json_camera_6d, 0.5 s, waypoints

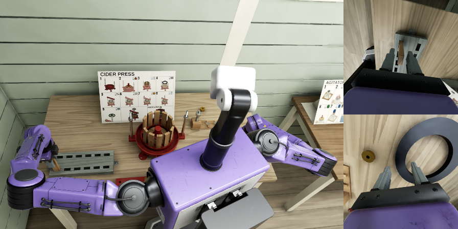R 392 170 1399, -9 63 77, 65 63 -43, 55. L -547 213 1149, -10 62 77, -11 -78 62, 34. Base. Camera 1198, 9 -62 -78
{"right": {"position": [0.392, 0.170, 1.399], "rotation": [0.757, -0.461, 0.463, 0.647, 0.629, -0.431], "gripper": 0.055}, "left": {"position": [-0.547, 0.213, 1.149], "rotation": [-0.989, 0.025, -0.146, -0.110, -0.780, 0.616], "gripper": 0.034}, "base": [0.000, 0.000, 0.000]}

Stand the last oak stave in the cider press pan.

{"right": {"position": [0.392, 0.171, 1.399], "rotation": [0.757, -0.461, 0.463, 0.647, 0.629, -0.431], "gripper": 0.055}, "left": {"position": [-0.547, 0.213, 1.149], "rotation": [-0.989, 0.024, -0.146, -0.110, -0.781, 0.615], "gripper": 0.000}, "base": [0.000, 0.000, 0.000]}
